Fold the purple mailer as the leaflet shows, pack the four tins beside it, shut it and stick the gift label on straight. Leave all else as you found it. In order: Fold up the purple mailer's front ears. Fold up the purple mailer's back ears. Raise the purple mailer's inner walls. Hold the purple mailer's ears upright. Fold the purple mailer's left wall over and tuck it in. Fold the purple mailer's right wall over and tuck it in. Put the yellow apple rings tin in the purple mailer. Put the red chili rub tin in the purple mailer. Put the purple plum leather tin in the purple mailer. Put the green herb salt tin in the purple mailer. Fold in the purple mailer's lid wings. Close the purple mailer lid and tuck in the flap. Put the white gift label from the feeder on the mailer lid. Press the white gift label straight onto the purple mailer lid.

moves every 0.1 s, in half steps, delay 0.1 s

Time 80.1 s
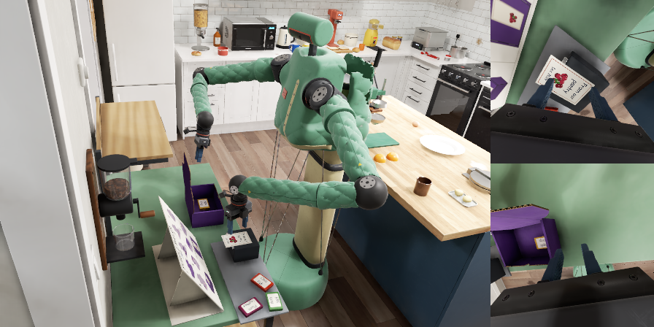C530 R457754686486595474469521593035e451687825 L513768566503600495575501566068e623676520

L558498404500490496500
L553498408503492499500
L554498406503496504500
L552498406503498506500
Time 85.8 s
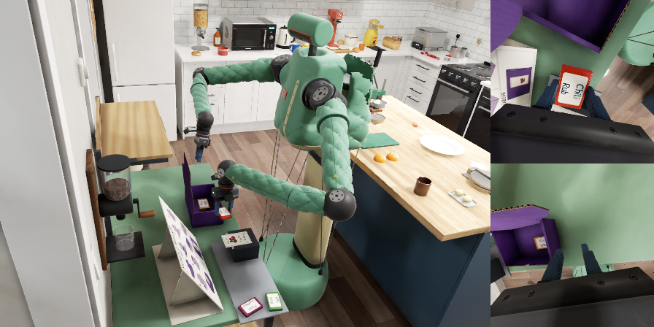C530 R457754686486595474469521593035e451687825 L493766595495600492590508543051e599694524

L439500601504520497500
L440502600505520496500
L441504593505518496500
L455510571506512497500
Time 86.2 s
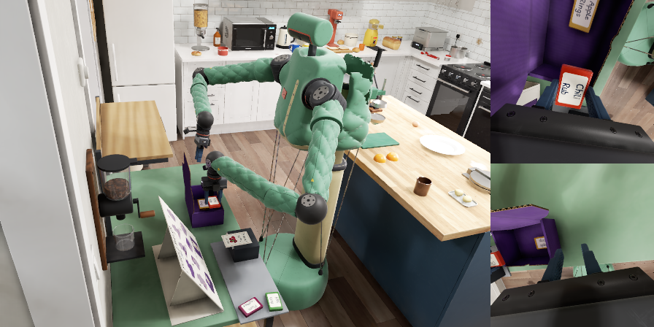C530 R457754686486595474469521593035e451687825 L480767616498600495595504530051e577706532

L471516546508506498500
L486510522
L496502507503500499500
hold
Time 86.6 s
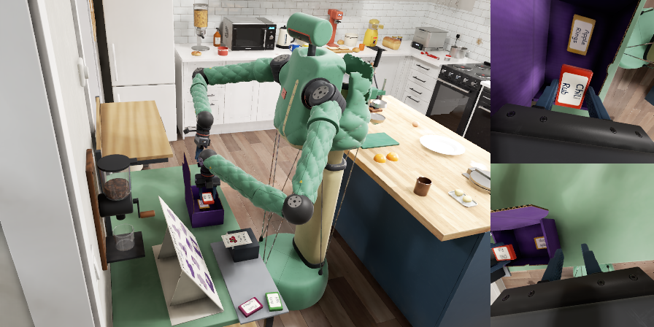C530 R457754686486595474469521593035e451687825 L475770624499600499596501526051e567712538

hold
hold
hold
L503498499
hold
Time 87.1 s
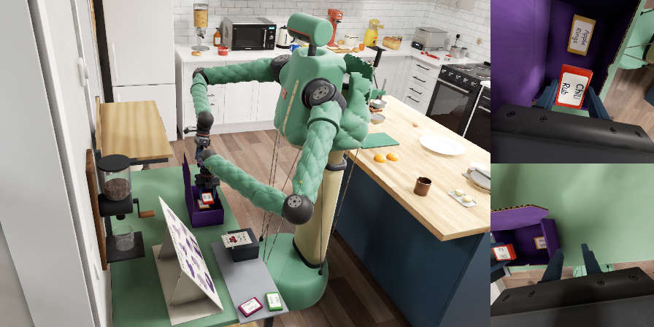C530 R457754686486595474469521593035e451687825 L474770624500600500596500526051e567712538

L503498499
hold
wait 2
L502512501
L502532501
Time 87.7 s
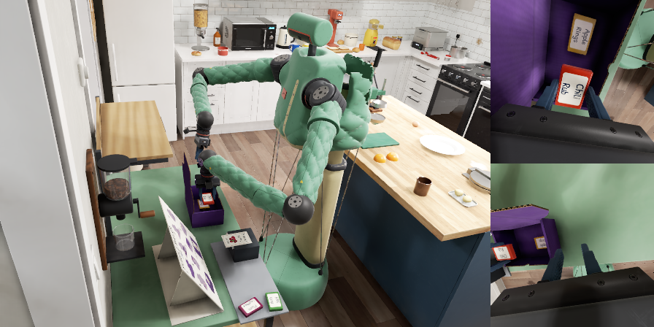C530 R457754686486595474469521593035e451687825 L475770624500600500596500526051e567712538

L502560501
L499580502
L500582500
L502574501500500500500
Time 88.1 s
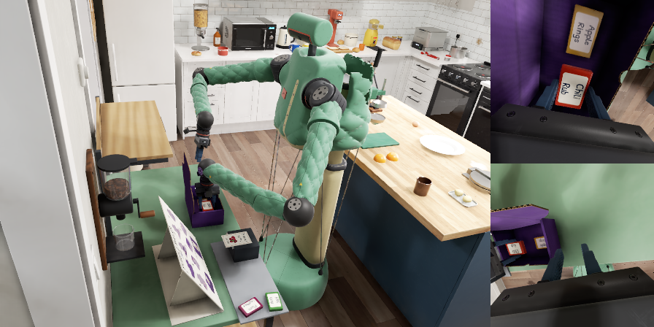C530 R457754686486595474469521593035e451687825 L474784624500600500596500526051e568716540

L502554501
L502540501500500500511
L502516501
L502504501
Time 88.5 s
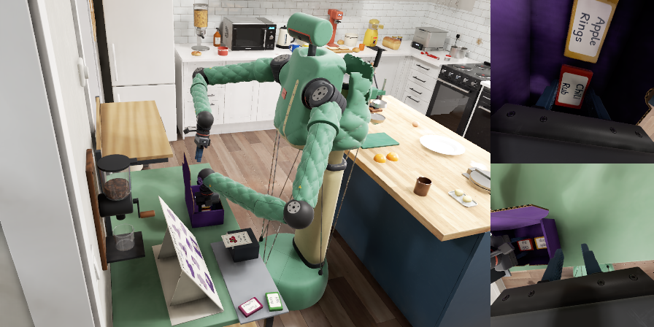C530 R457754686486595474469521593035e451687825 L474795623501600500596499526051e569720542

hold
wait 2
L502480501
L502458501e489484494
L502428501e486472488
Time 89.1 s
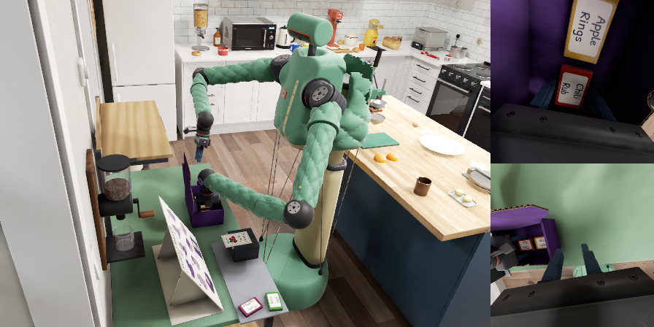C530 R457754686486595474469521593035e451687825 L475794624500600500596500526062e569720542

L502404501499498502503
L508394493496496503500
L517400480495496502508
L534432453492494502500
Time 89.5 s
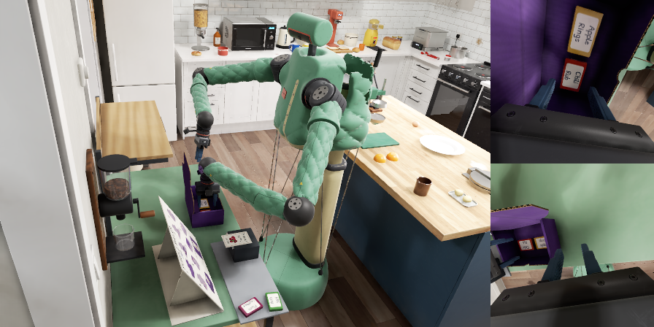C530 R457754686486595474469521593035e451687825 L475777623499600499596501528065e569714539

L548462423487490502500
L554486402488490501500
L550492397493492496504
L545496397495494493500
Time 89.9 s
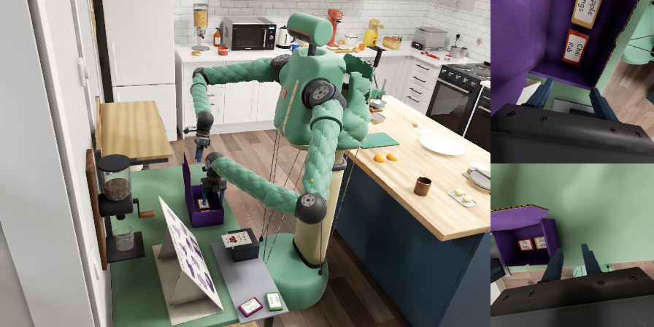C530 R457754686486595474469521593035e451687825 L483768609498600492594505533070e580704531

L541496397496496491500
L540498399497496489500
L540496399498496490503e550452479
L541498397498494490500
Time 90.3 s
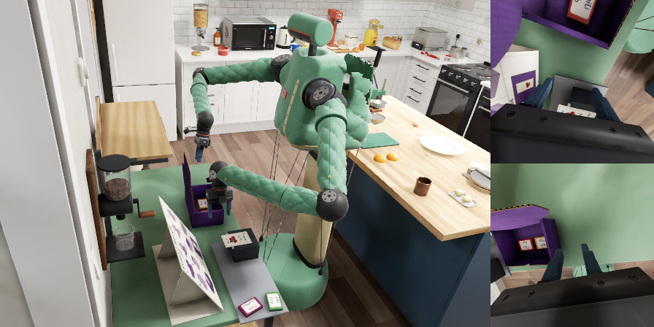C530 R457754686486595474469521593035e451687825 L492767587504599489593500536074e594695525

L540496399498494490500
L540496399498496490500
L540496399498496490503
L541498397500494491500
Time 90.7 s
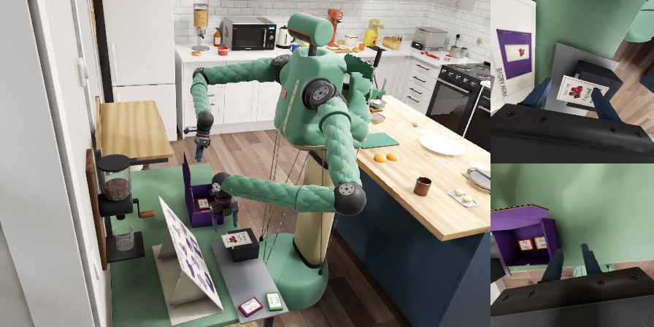C530 R457754686486595474469521593035e451687825 L500767566511599489592494539077e606684521

L541498397499492493500
L540498399501492494500
L539498401503492495506
L540498399505488498500
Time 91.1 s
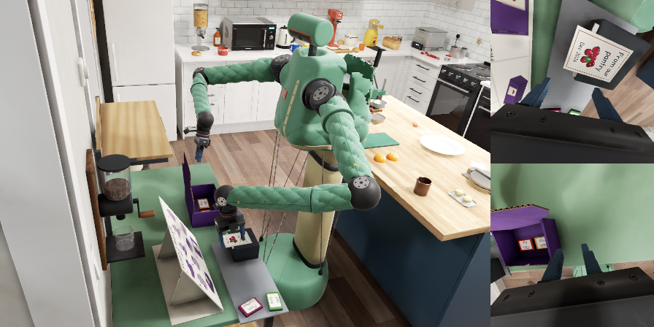C530 R457754686486595474469521593035e451687825 L508768545517598490589489544080e616677520

L540498403506486501503
L537498404507486504500
L537498400507486508504
L537498397505488512500
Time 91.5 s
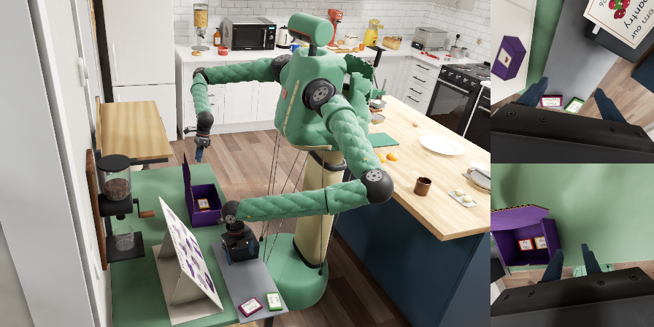C530 R457754686486595474469521593035e451687825 L516768524518598497585486551089e625670519

L535498401503490515503
L533498404500490518500
L532496406499490520500
L524498425498492517500
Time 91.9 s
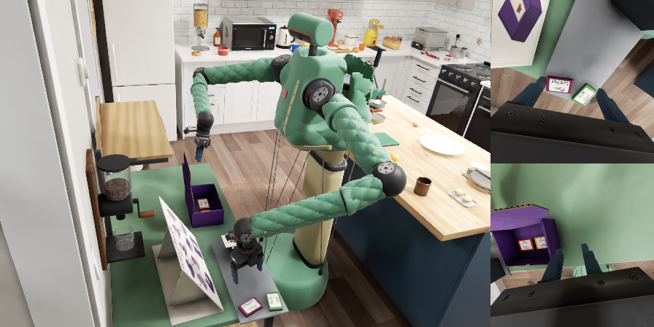C530 R457754686486595474469521593035e451687825 L523769503508600501582493557096e633662520

L517496448499496511500
L508496477
L504496493499500502500
hold
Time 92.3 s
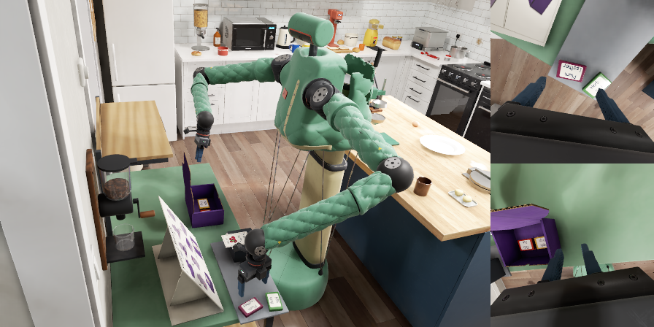C530 R457754686486595474469521593035e451687825 L527769491500600501580499560096e637658520

hold
hold
hold
L502494505
hold
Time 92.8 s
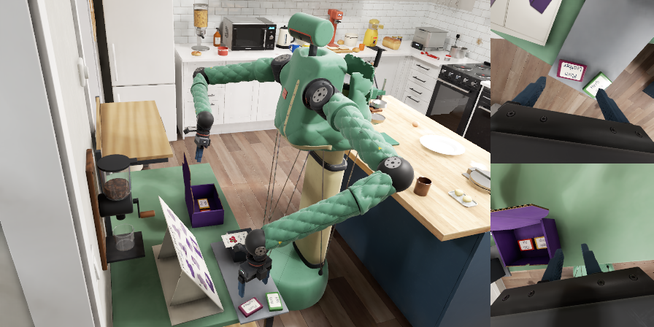C530 R457754686486595474469521593035e451687825 L527769491500600500580500560096e637658520

hold
hold
L501510503
L501530503
L500558504
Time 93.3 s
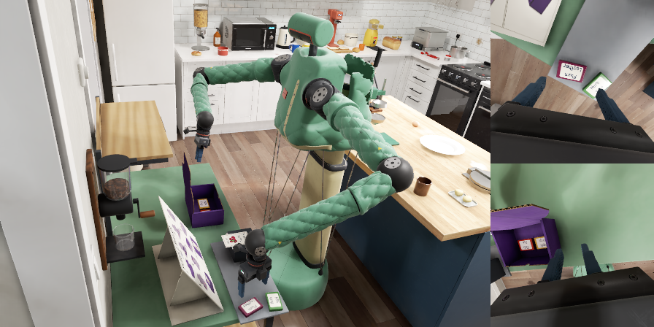C530 R457754686486595474469521593035e451687825 L526771491500600500580500560096e637658520

L499578502
L496584503e456550497
L499574502
L499552502
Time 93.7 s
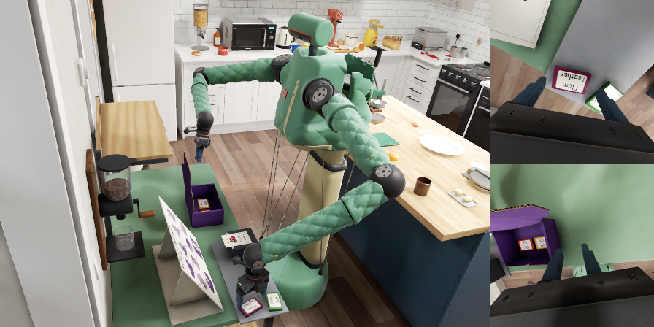C530 R457754686486595474469521593035e451687825 L526787491500600501580499560096e632665520

L503540504
L503518504
hold
L502496501
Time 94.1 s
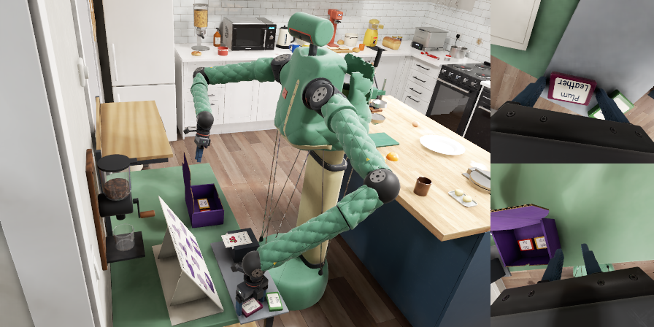C530 R457754686486595474469521593035e451687825 L526794491500600500580500560096e629669520

L502496501499500502471
hold
hold
hold
hold
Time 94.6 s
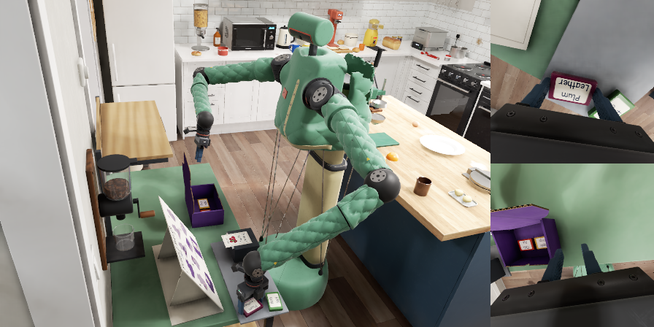C530 R457754686486595474469521593035e451687825 L526794491499600500580500560079e629669520

hold
L501478503
L501454503
L502422501
L498402508501500498500
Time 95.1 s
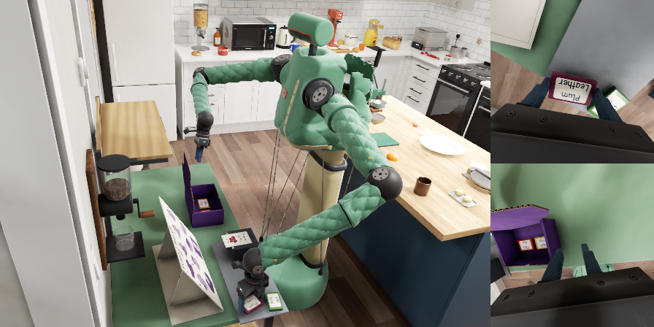C530 R457754686486595474469521593035e451687825 L526789491499600500580501560079e631667520

L491412534503502495500
L479436566505506491500
L469462592506508489500
L464476606507510488500
